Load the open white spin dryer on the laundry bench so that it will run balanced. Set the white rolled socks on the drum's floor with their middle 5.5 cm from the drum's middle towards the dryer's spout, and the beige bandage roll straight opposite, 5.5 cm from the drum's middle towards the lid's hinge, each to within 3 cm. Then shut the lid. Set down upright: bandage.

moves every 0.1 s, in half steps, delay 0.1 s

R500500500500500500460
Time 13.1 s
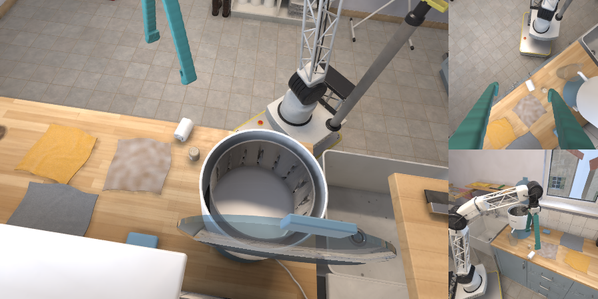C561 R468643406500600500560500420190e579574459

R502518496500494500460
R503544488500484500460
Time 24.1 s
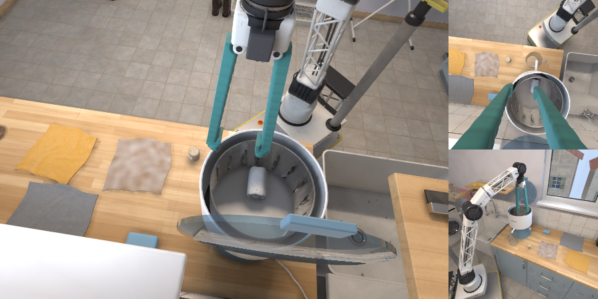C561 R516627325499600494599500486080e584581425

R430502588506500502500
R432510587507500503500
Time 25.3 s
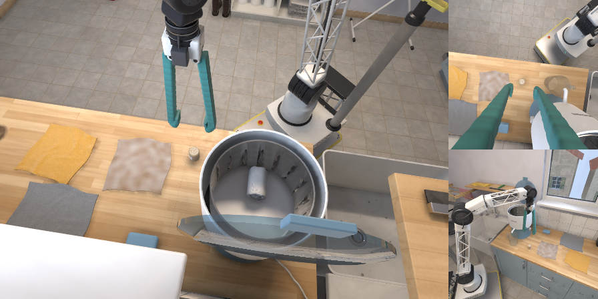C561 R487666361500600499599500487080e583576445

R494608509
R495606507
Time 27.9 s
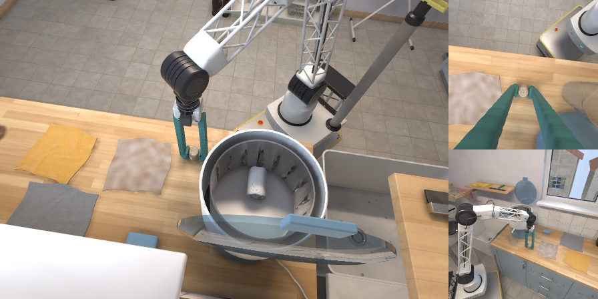C561 R485722364500600500599500487038e578577442

hold
R500496500
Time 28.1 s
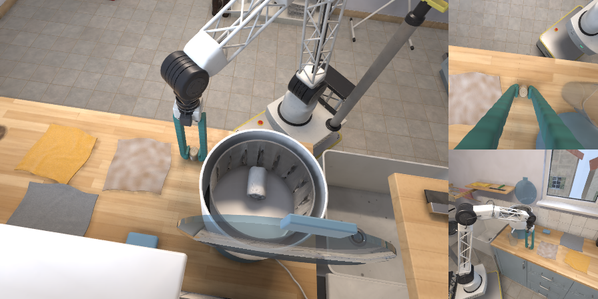C561 R485722364500600500599500487034e578577443

R500476500
R500454500500500500495
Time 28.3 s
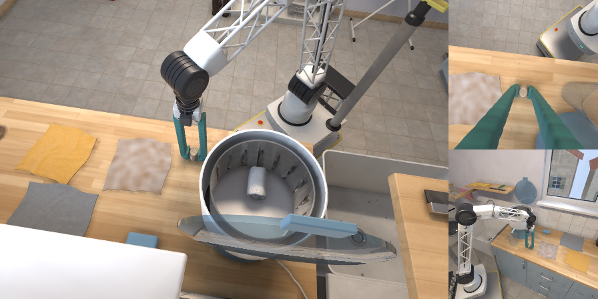C561 R485722364500600500599500487033e579577443

R501436503
R500430500
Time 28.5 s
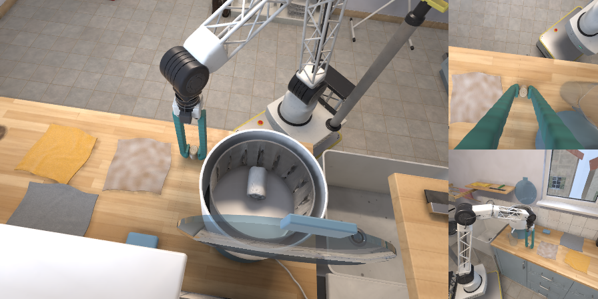C561 R485717364500600500599500487033e580577443

R500442500
R500462500501500498504
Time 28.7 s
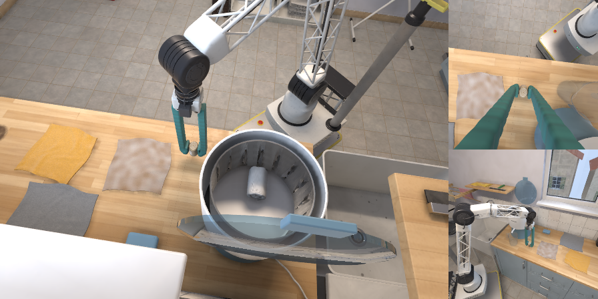C561 R485711364500600500599500487033e581576445

R500482500
R500494500500500500500
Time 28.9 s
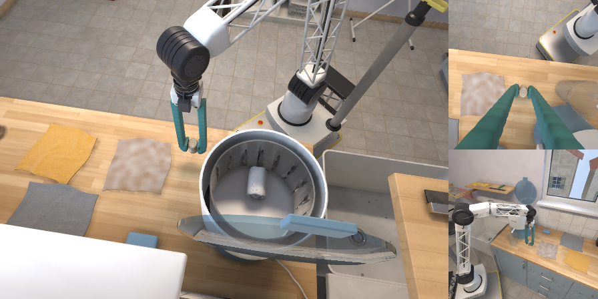C561 R485705364500600500599500487033e582576445

hold
hold
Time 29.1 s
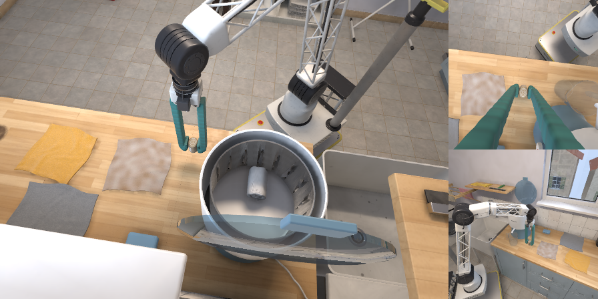C561 R485704364500600500599500487033e582576445

hold
hold
R500474500
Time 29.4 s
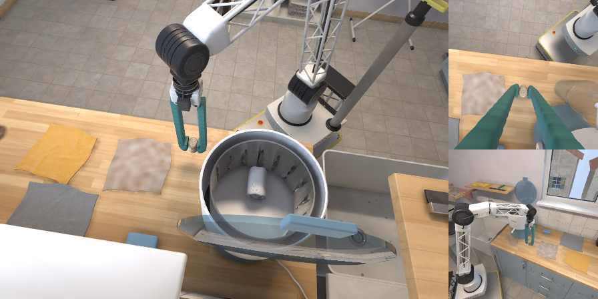C561 R485704364500600500599500487033e582576445

R500444500
R503414499
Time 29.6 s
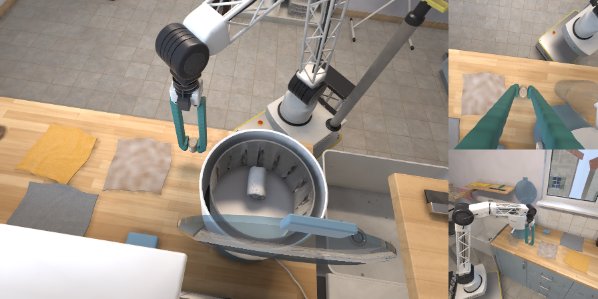C561 R485702364500600500599500487033e582576446

R505400493500500500500
R509392489
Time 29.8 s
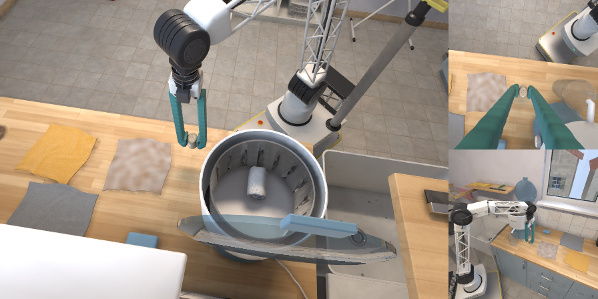C561 R485693363500600499599500487033e583575447

R512394486500500500500
R516394483497500501500
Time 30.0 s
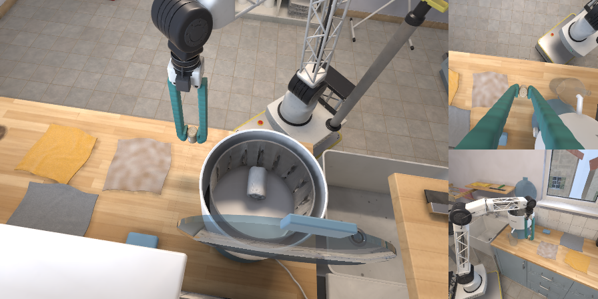C561 R486682362499600499599501487033e584575447

R518394477497500501500
R521396474497500501500
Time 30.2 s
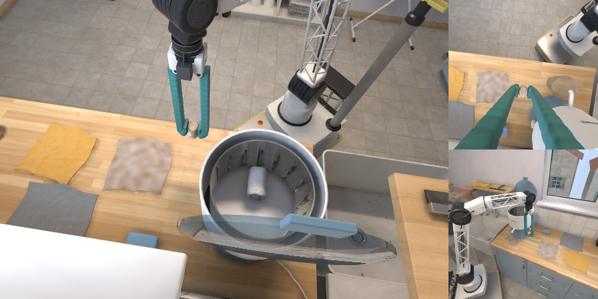C561 R487670360498600499599502487033e586575447

R522398472
R525398471497500501500
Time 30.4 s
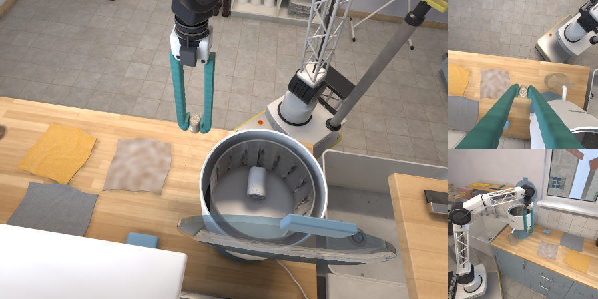C561 R489659358497600498599503486033e586575446

R524400469
R528400464497500501500
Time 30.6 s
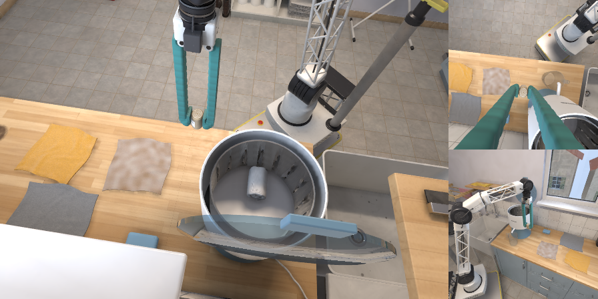C561 R492648355496600497599504486033e586575444

R533408457
R543420446496500498500
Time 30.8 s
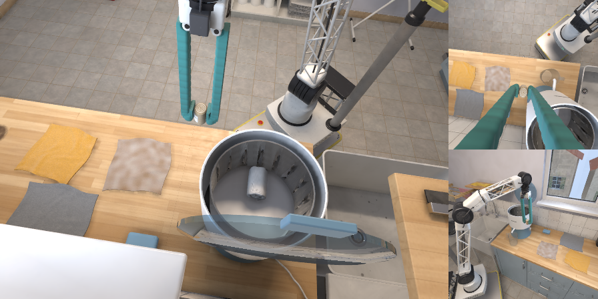C561 R495637351495600496599505486033e585576442

R550434434496500498500
R559452425496500498500
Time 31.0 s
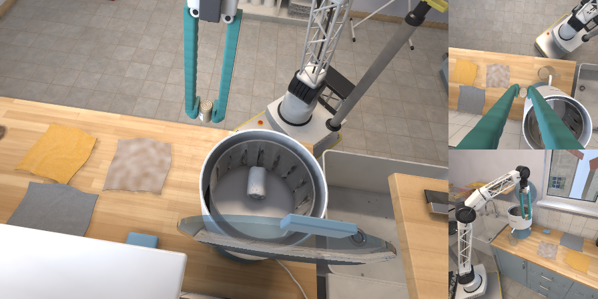C561 R498630347494600495599505486033e584577437

R564472418
R567488415497498497500
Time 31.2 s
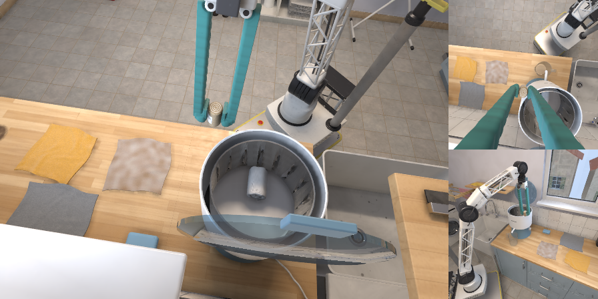C561 R504623340493600494599506486033e584579432

R568498413
R567510415495500496500
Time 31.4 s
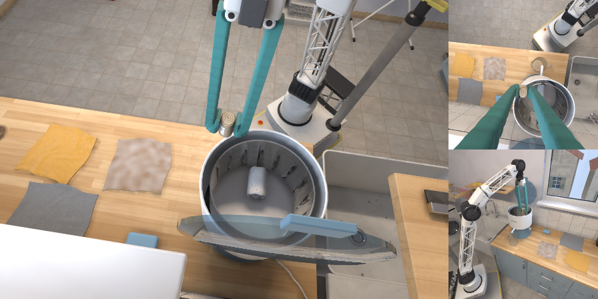C561 R512621329493600494599506486033e584580426

R562522415
R553540418
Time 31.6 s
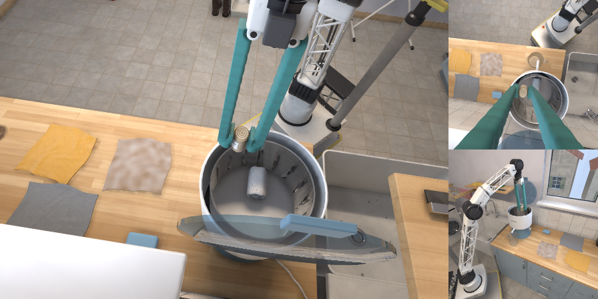C561 R518621322493600494599506487033e586582421

R544558423498500495500
R532576433500500494500
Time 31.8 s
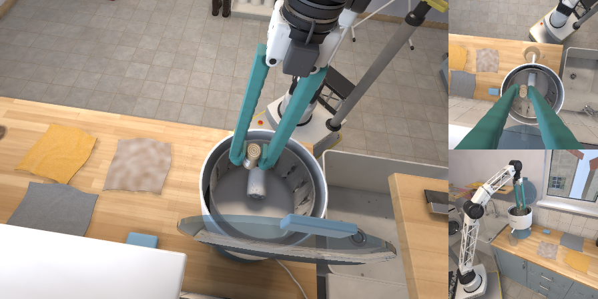C561 R526625311494600493599505486033e587583416

R519590443502500494500
R509598452504500495500
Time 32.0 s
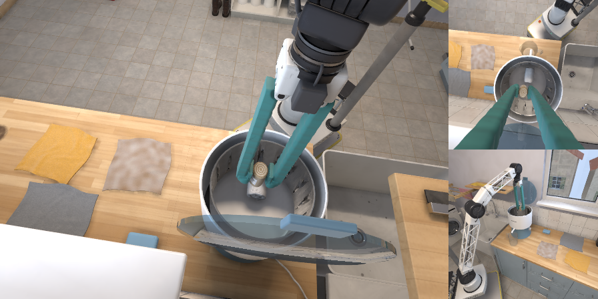C561 R529631305495600494599504486033e588585412

R503598460504498495500
R502596464503500497500
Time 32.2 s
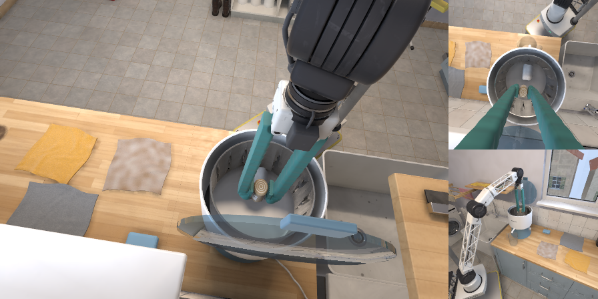C561 R531644298497600496599502486033e587586409

R503588467503500497500
R504572474
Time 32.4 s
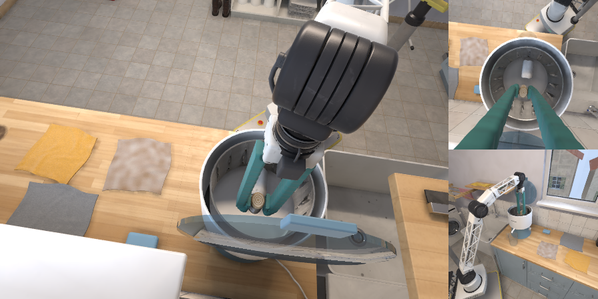C561 R531654294499600499599501486033e586588406

R502558484501500498500
R501544492
